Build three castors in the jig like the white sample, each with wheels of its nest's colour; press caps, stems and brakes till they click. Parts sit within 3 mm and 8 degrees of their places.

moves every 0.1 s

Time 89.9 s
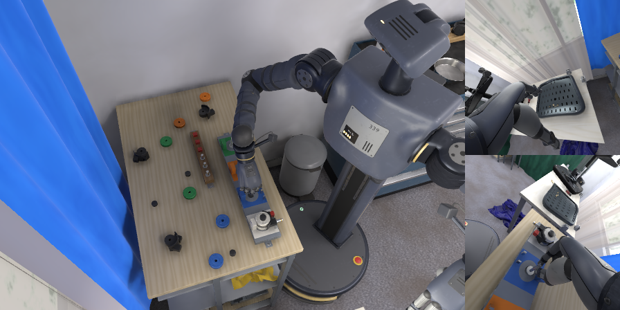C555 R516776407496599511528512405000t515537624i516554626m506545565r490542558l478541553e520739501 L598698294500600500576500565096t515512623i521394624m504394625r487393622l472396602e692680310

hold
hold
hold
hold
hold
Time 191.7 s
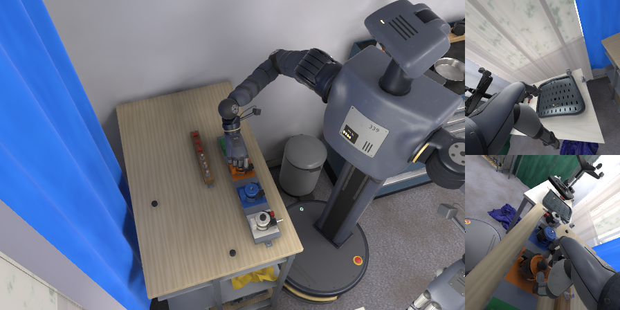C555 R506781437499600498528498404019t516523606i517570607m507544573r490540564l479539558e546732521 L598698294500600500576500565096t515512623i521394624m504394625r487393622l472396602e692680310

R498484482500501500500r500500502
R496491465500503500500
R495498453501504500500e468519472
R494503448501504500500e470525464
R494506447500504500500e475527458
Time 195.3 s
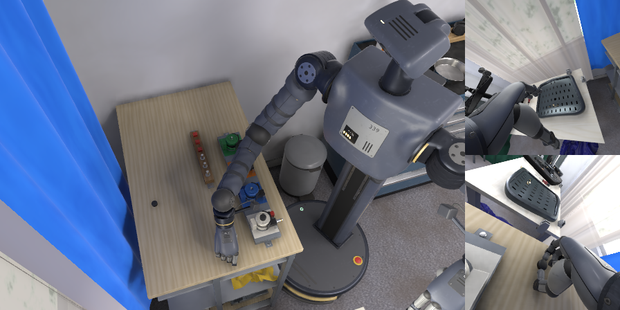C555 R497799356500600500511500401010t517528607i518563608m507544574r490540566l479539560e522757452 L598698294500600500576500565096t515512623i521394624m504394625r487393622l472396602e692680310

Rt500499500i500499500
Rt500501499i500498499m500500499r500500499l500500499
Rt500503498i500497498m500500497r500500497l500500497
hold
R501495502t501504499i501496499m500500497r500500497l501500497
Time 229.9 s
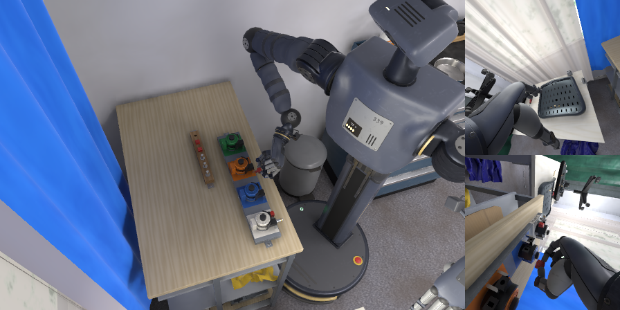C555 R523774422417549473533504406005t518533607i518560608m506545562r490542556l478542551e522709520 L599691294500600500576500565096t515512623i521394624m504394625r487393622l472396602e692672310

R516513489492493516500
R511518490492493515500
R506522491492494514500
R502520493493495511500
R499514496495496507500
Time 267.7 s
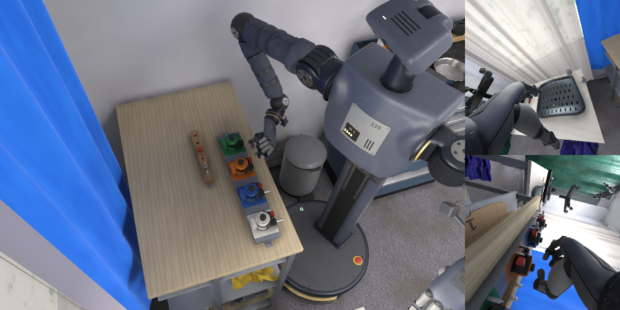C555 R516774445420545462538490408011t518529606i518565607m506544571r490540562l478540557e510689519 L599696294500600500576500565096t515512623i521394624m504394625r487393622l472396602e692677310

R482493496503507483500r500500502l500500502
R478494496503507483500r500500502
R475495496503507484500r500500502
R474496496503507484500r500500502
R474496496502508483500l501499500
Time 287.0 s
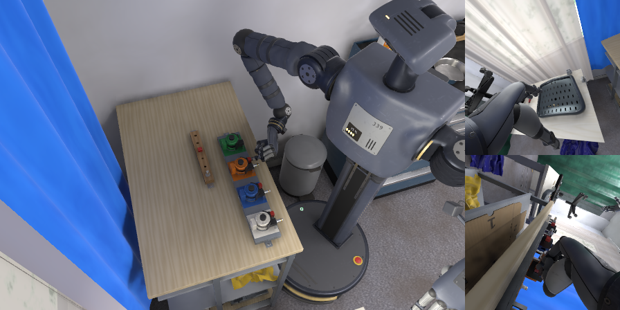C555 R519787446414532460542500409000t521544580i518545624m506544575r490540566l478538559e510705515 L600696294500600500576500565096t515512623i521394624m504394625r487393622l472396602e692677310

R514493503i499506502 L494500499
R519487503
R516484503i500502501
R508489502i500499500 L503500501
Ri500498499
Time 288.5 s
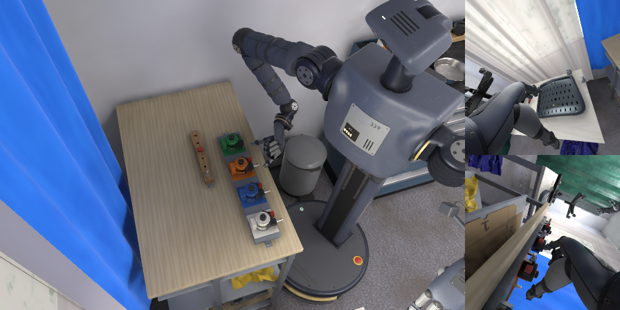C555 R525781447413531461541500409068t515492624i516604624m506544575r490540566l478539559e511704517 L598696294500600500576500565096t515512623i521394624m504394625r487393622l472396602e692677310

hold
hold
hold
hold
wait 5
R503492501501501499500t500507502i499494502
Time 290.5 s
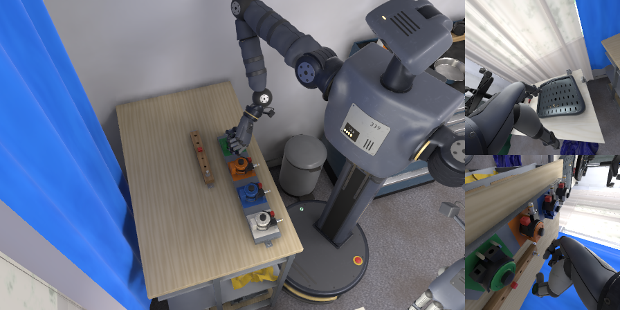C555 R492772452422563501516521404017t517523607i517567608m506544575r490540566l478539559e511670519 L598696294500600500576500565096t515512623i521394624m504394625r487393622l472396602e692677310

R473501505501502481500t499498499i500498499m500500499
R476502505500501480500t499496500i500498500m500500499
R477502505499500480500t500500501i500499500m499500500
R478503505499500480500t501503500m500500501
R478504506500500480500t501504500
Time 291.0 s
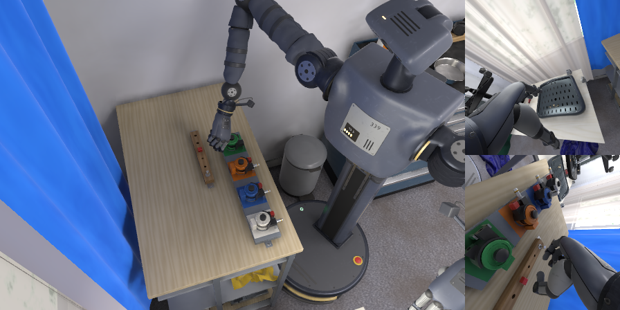C555 R479774454449586502520515403014t517526607i517565608m506544574r490540566l478539559e513663519 L598696294500600500576500565096t515512623i521394624m504394625r487393622l472396602e692677310

R479505506500500480500t500501499i500498499e494511498
R481505505500501480500t500503499i500496499m500500498r500500498l501500499e495518501
R483504505500501481500t500501500i500499500m500500499r500499500l501500500e493521499
R485506505500500481500t500503499i500498499m500500499r500500499l500500499
R485514505500498481500t501500501i500502501m500500501r500500501l500500501
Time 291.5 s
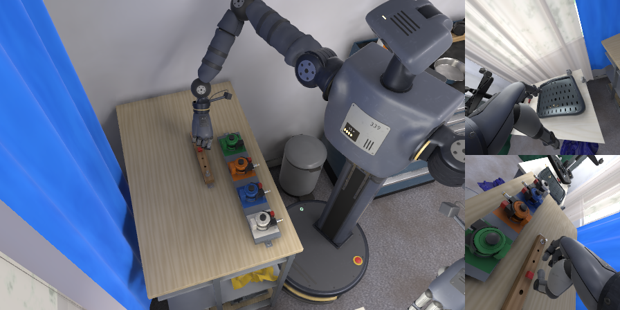C555 R471777457483599502523506403010t517529606i518563607m506544573r490540565l479539559e510672518 L598696294500600500576500565096t515512623i521394624m504394625r487393622l472396602e692677310

R483521505500497482500
R486520504500497486500t500499501
R492515503500498491500
R497507502500499496500
hold
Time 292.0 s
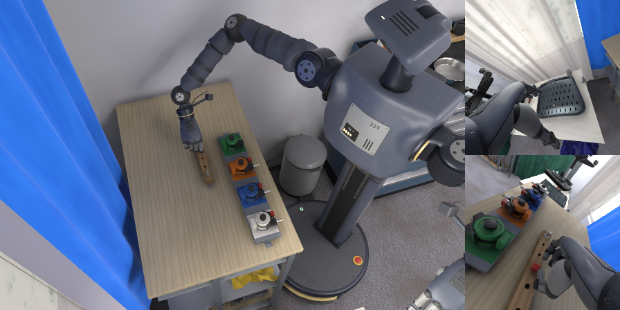C555 R465785459505600501528500404010t517529607i518565608m506544574r490540566l479539560e505689514 L598696294500600500576500565096t515512623i521394624m504394625r487393622l472396602e692677310

R501499500
hold
R500501500500500499500
R499503500501500497500
R499505500502500494500
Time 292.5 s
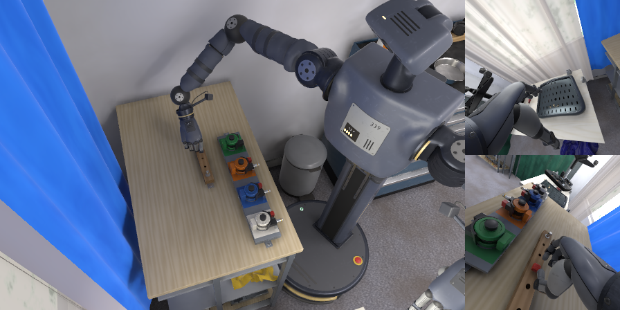C555 R466785459507600502528500404010t517529607i518565608m506544574r490540566l479539560e504690514 L598696294500600500576500565096t515512623i521394624m504394625r487393622l472396602e692677310

R499508500503500492500
R498509500503500493500
R498511499502500496500
R500512500
R501508500
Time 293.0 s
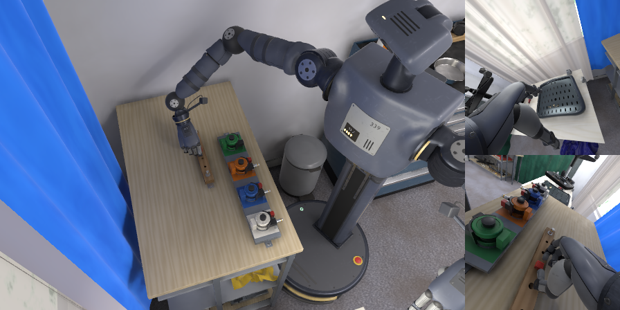C555 R465791459517598505528500404011t517529607i518565608m506544574r490540566l479539560e503698510 L598696294500600500576500565096t515512623i521394624m504394625r487393622l472396602e692677310

R500503500
hold
R500500500
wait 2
Rt500505500i500495500
hold
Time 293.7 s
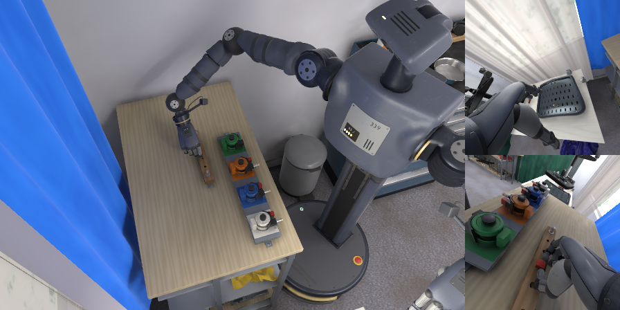C555 R465791459517598505528501404009t517529607i518564608m506544574r490540566l479539560e503699510 L598696294500600500576500565096t515512623i521394624m504394625r487393622l472396602e692677310

Ri500495500
Rt500501500
Rt500499499i500498499l500500499
Rt501502497i501496497m500500497r500500497l500500498
Rt501505497i501494496l501500497
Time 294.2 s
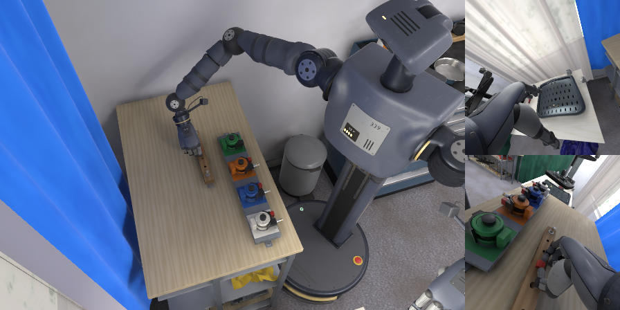C555 R465791459516598505528501404005t517532606i518560608m506543573r490540565l478539559e503699510 L598696294500600500576500565096t515512623i521394624m504394625r487393622l472396602e692677310

Ri501495497m500500497r500500497
R500495500t500505498i501494497m500500497r500500497l501501497
R500485500m500500497r500500497
R502478501500501504500m500500497r500500497l500500498
R505475502500503510500m500500497r500500497l500500498
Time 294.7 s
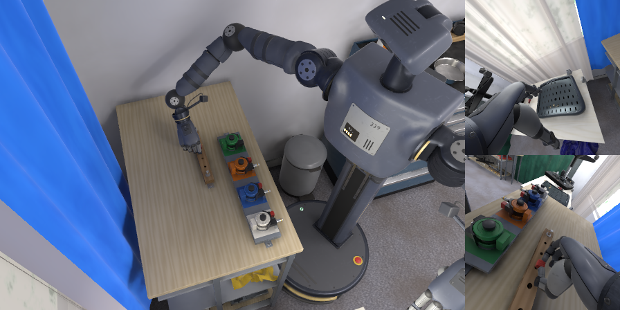C555 R465786459514599505527501404004t518533606i518560608m507544568r490540561l479540555e503694512 L598696294500600500576500565096t515512623i521394624m504394625r487393622l472396602e692677310

R510475503500503515500
R514477504500503517500i501493497m500500497r500501497l500501498
R515482504500503518500
R513489504500502519500
R512494503500501519500m500501498r500501499l500501498
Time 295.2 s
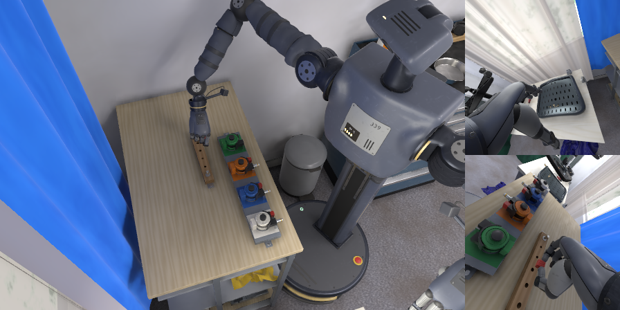C555 R470776461487599506521509403004t518533606i518560608m507544565r490541557l478541552e510669518 L599696294500600500576500565096t515512623i521394624m504394625r487393622l472396602e692677310

R512496504500500519500
R513496504501500519500
R515496504501500520500r499501499
R516497504500500520500
R515498504500501519500
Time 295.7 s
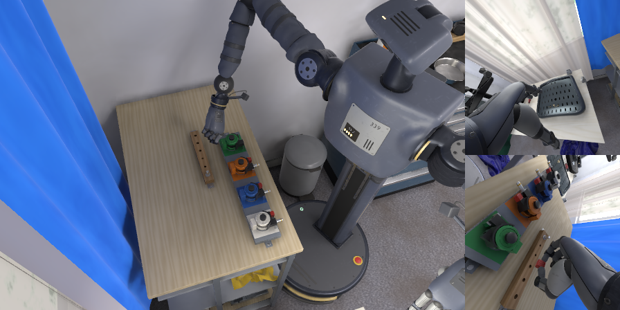C555 R477773463450586507516517403004t518533606i518560608m507545563r490542556l478542551e518662523 L598696294500600500576500565096t515512623i521394624m504394625r487393622l472396602e692677310

R515499505500501519500e509502506
R516499505501500519500e503502502
R516499504501500519500
R516500505501501519500
R519501507499500519500
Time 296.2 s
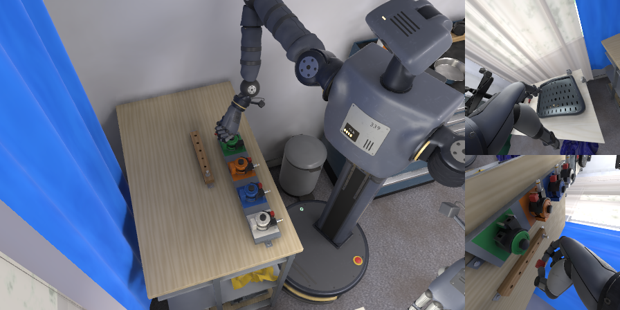C555 R484772465425566509508522403004t518533606i518560608m507545563r490542556l478542551e520665524 L598696294500600500576500565096t515512623i521394624m504394625r487393622l472396602e692677310

R523500508497498518500
R529501511495495516500
R536503514493492514500
R539505515491490513500
R538508514490489513500
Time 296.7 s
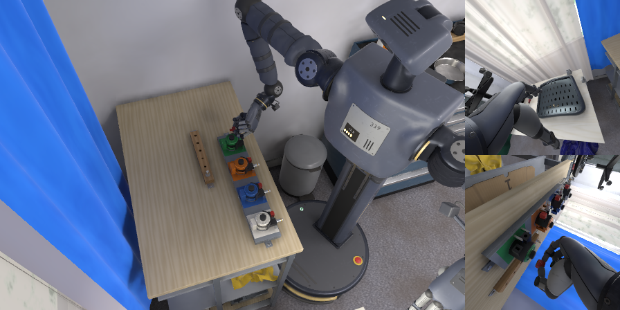C555 R499772470409542497511516402004t518533606i518560608m507545563r490542556l478542551e513677521 L598696294500600500576500565096t515512623i521394624m504394625r487393622l472396602e692677310

R531514511489489512500
R521523509489490511500e492556487
R511526505491492509500e498549489
R504523502493495506500e503536493
R499515499496497504500e503521496
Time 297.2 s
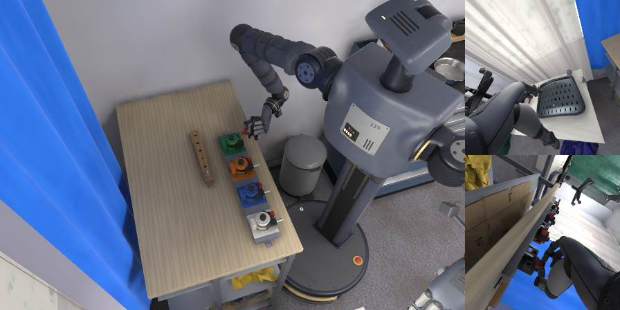C555 R511782474406520473528500404004t518533606i518560608m507545563r490542556l478542551e510702516 L598696294500600500576500565096t515512623i521394624m504394625r487393622l472396602e692677310

R499507500498499502500
R499502500
hold
hold
hold
R499504499500498501500
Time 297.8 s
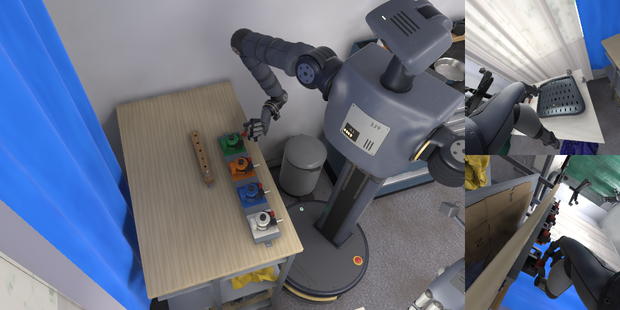C555 R511784474406517472528499404004t518533606i518560608m507545563r490542556l478542551e510704515 L598696294500600500576500565096t515512623i521394624m504394625r487393622l472396602e692677310

R497507499499497501500
R495507499498497501500
R495504499499498501500
R497502499
hold
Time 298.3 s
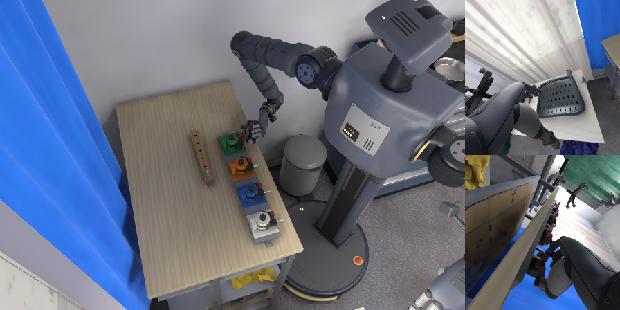C555 R509786473407515468533498405004t518533606i518560608m507545563r490542556l478542551e510706514 L598696294500600500576500565096t515512623i521394624m504394625r487393622l472396602e692677310

hold
R500500500
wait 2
R499500500500500499500
hold
R500499499500501499500
R500499499501501499500
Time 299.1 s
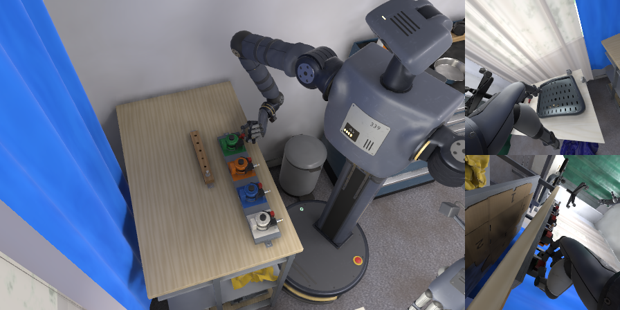C555 R509786473407516468532498405004t518533606i518560608m507545563r490542556l478542551e510706515 L598696294500600500576500565096t515512623i521394624m504394625r487393622l472396602e692677310

R499499500501501499500
R499499500500501499500
R499499500500501499500
R499500500
R496500499500500499500
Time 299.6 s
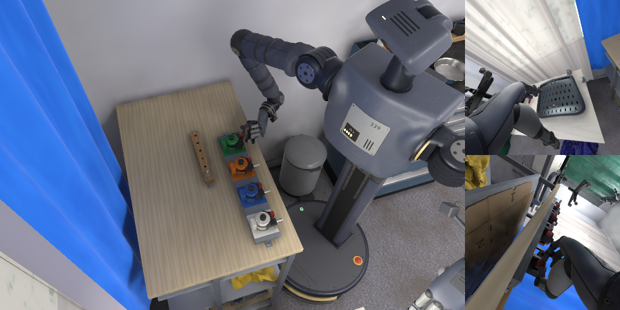C555 R508786473406518470530498405004t518533606i518560608m507545563r490542556l478542551e510705515 L598696294500600500576500565096t515512623i521394624m504394625r487393622l472396602e692677310

R494500497
R495500498500497500500t499504498r500501500
R497500499500493500500
R496500500500489500500
R495500500500488500500
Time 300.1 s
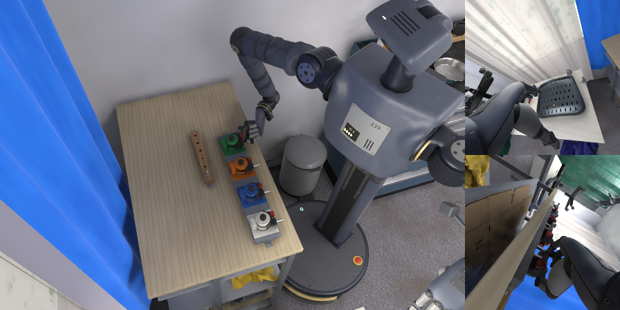C555 R506786472409519463537498407004t517533606i518560608m507545563r490543556l478542551e509702515 L599696294500600500576500565096t515512623i521394624m504394625r487393622l472396602e692677310

R495500499500489500500
R496500498500492500500
R496500498500495500500 L499500500
hold
hold
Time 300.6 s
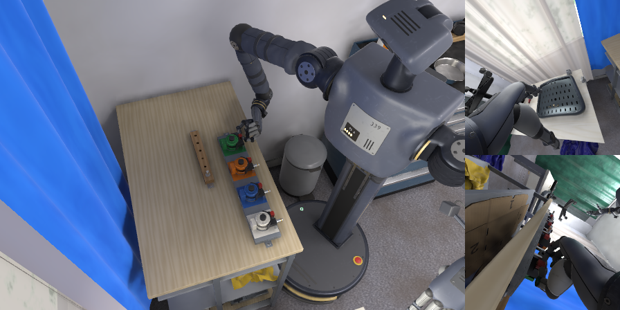C555 R506786472416519450550498414004t517533606i518560608m507545563r490543556l478542551e509700516 L599696294500600500576500565096t515512623i521394624m504394625r487393622l472396602e692677310

hold
Rt501504499i502492496
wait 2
Rt500502500i500496498
Rt499500499i499500500
Rt499499499i499502501
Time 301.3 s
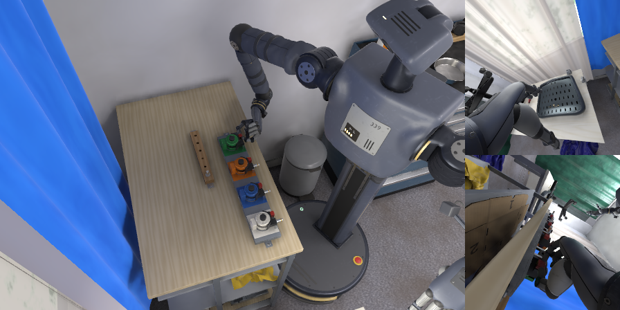C555 R506786472416519450551498414005t517532606i518560607m507545563r490543556l478542551e509700516 L599696294500600500576500565096t515512623i521394624m504394625r487393622l472396602e692677310

Rt500497500i500504501
Rt500496501i500505501
Rt499497500i499504501
Rt500500499i499504501
Rt500501499i499504502
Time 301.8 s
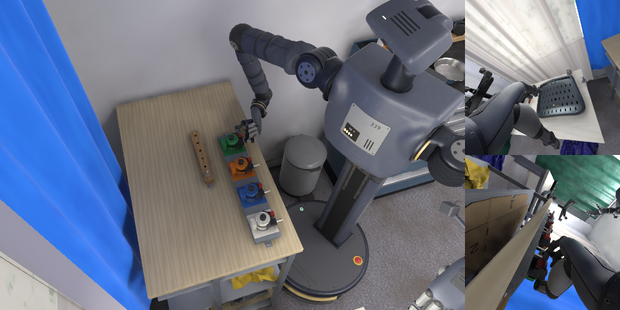C555 R505786472416519450551498414010t517529606i518562606m507545563r490543556l478542551e509700516 L599696294500600500576500565096t515512623i521394624m504394625r487393622l472396602e692677310

R501495499i499505503
R507485500499499498500
R511475497498497494500i499504501m500500501r500500501l500500501
R511469490498493489500i500500499m500499505r500498504l500498504
R500471478498491486500t500500501i500498499m500498507r500499503l500499503
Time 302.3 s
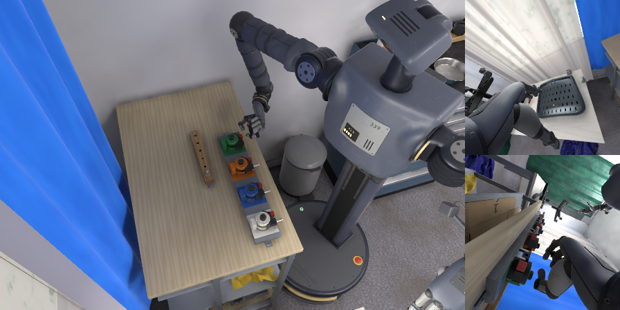C555 R509777470420525445554491417011t517529606i517567609m507544564r490542557l478541552e509689518 L598696294500600500576500565096t515512623i521394624m504394625r487393622l472396602e692677310

R483480467498491485500m500499507r500498506l501498505
R469489459499490485500m500500506l501500503
R463494457499490485500t501500500r500500504l500500503
R465496462502493485500m500500503r500500502l500500502
R473498471506497485500r500500502
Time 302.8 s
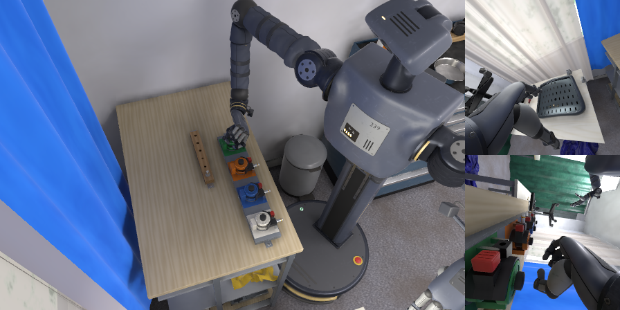C555 R494771448441547434562474426010t518529606i517565608m507543574r490541564l478540558e511678520 L598696294500600500576500565096t515512623i521394624m504394625r487393622l472396602e692677310

R480499479509500485500t500499500r500500502l501500501
R485499484511502485500r500500502l501500501
R487500486513503485500
R487502488514503485500l500499501
R487502488513503486500
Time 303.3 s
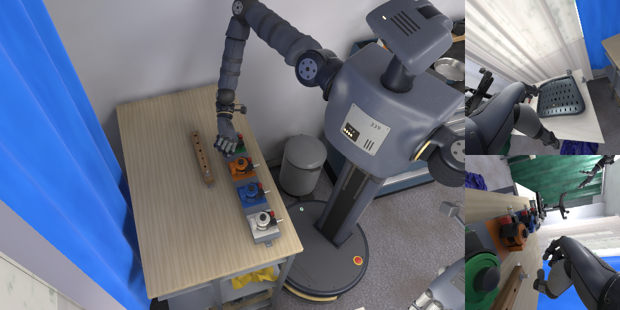C555 R486773440456574450552476418010t518529606i517565608m507543574r490540566l479539559e511674520 L598696294500600500576500565096t515512623i521394624m504394625r487393622l472396602e692677310

R487503489513503486500
R488503489513503485500
R488503490513503486500
R488503491512503487500
R490503492511503487500
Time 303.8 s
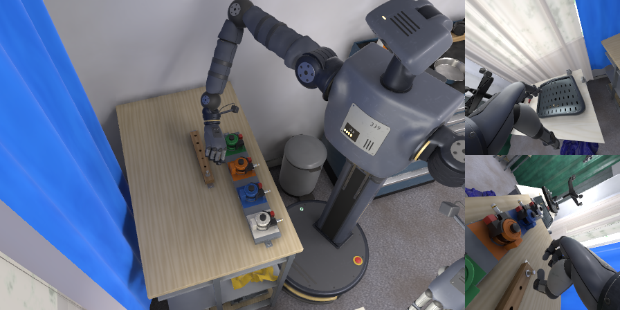C555 R481775435475592470543483411010t518529606i517565608m507543574r490540566l478539559e508677517 L598696294500600500576500565096t515512623i521394624m504394625r487393622l472396602e692677310

R491503492511503487500
R492504492512504486500
R491506492513504486500
R489511492513505487500
R487515491513507488500e498550488
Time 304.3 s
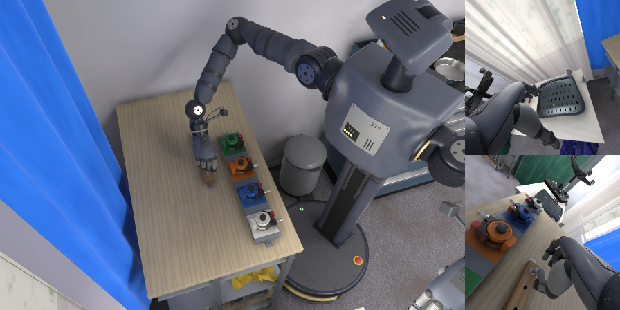C555 R476779432497600493533494406010t518529606i517565608m507543574r490540566l478539559e505692514 L598696294500600500576500565096t515512623i521394624m504394625r487393622l472396602e692677310

R491514492510506491500e498540487
R495511496507504494500e498524490
R498504498504502497500e497509494
hold
hold
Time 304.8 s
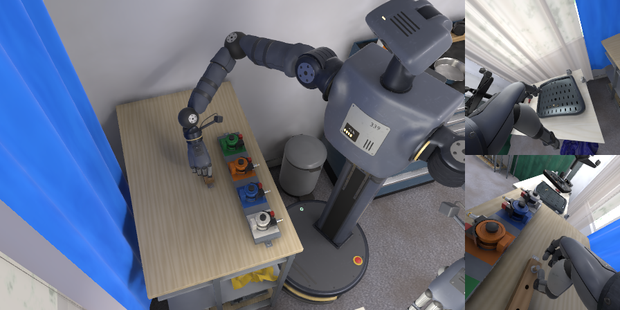C555 R475783430505600502528500404010t518529606i517565608m507543574r490540566l478539559e504704510 L598696294500600500576500565096t515512623i521394624m504394625r487393622l472396602e692677310

R500500500
hold
R499502500501500497500
R499503500502500493500
R500504500502500490500
R500505500503500489500
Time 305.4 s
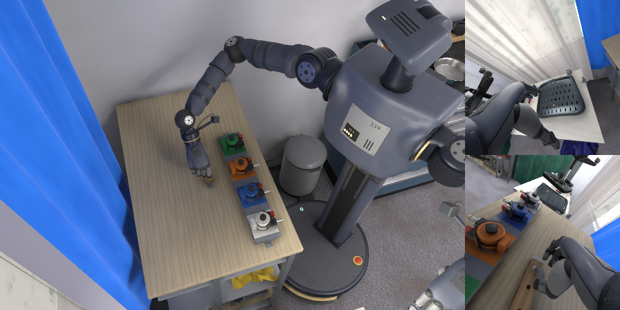C555 R475784430514599504528500404010t518529606i517565608m507543574r490540566l478539559e504707508 L598696294500600500576500565096t515512623i521394624m504394625r487393622l472396602e692677310

R499505500503500489500
R499505500503500490500
R499506500503500491500
R499507500503500492500
R500510500
